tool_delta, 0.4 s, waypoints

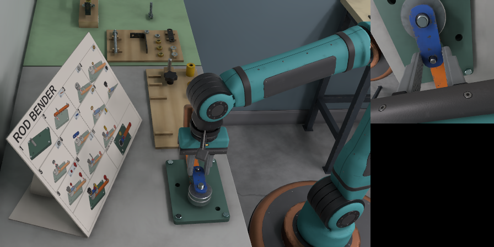R 106 832 784, 0 100 0, -99 0 -12, 29. Camera 899, 6 66 75, 100 -9 0

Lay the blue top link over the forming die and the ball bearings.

R500500504500500500487
